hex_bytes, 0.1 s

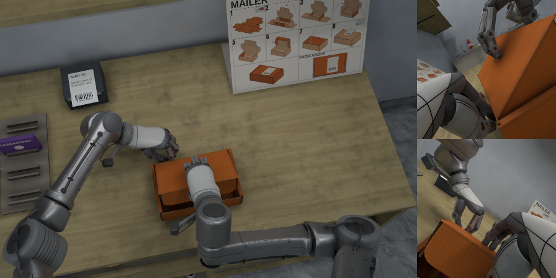R -40 1176 396, -5 97 24, -20 -24 95, 58, tips 12 12 134, 25 86 135, 7 88 135, -12 84 131. L -119 1254 498, 32 94 -13, -94 30 -15, 0, tips 18 -44 134, 25 -55 135, 6 -54 134, -12 -55 132. Base. Camera 1298, 0 91 41, 100 0 0

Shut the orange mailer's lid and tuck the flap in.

7FE7F38167DE8017F274B7F97E680180081180680080D7FF800800800800800800800800800FE9800800800800800800800800800800800800800800800
